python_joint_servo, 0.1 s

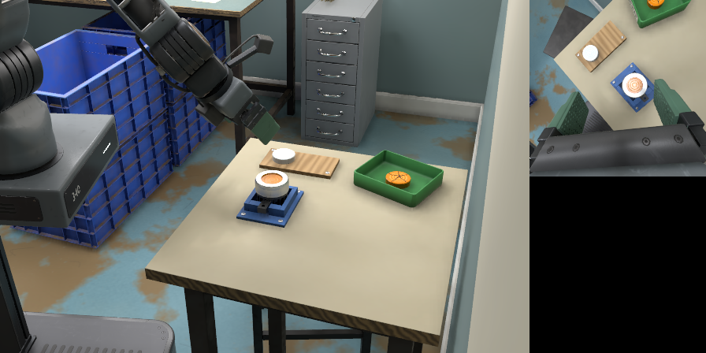R joints 15 13 123 58 38 76, 497 -19 161, 45 42 -79, 68 -73 0, 94. Torso joints 463. Base. Camera 639 -959 623, -11 85 -52, 99 11 -2
arm.servo_j([0.268, 0.222, 2.142, 1.007, 0.661, 1.334])
arm.gripper.move(0.094)
torso.move(0.463)
base.move(0.000, 0.000, 0.000)

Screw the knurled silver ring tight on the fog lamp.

arm.servo_j([0.279, 0.206, 2.166, 1.084, 0.667, 1.276])
